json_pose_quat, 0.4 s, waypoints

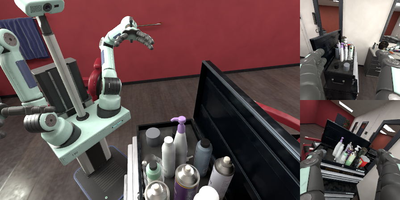R 395 -265 1387, 80 60 -7, 57 -71 41, 152, tips 0 -92 177, 15 90 178, -15 90 178. L 304 273 1451, 80 -59 -14, -57 -81 15, 151, tips 0 88 177, 15 -86 178, -15 -86 178. Camera 926 -263 1682, -58 57 -58, 73 68 -7
{"right": {"position": [0.395, -0.265, 1.387], "rotation": [0.078, -0.630, -0.372, -0.678], "gripper": 0.152, "thumb": [0.000, -0.092, 0.177], "index": [0.015, 0.090, 0.178], "middle": [-0.015, 0.090, 0.178]}, "left": {"position": [0.304, 0.273, 1.451], "rotation": [0.251, 0.734, -0.181, 0.605], "gripper": 0.151, "thumb": [0.000, 0.088, 0.177], "index": [0.015, -0.086, 0.178], "middle": [-0.015, -0.086, 0.178]}}

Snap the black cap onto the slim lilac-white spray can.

{"left": {"position": [0.355, 0.255, 1.400], "rotation": [0.236, 0.787, -0.213, 0.528], "gripper": 0.123, "thumb": [0.000, 0.074, 0.177], "index": [0.015, -0.069, 0.178], "middle": [-0.015, -0.069, 0.178]}}
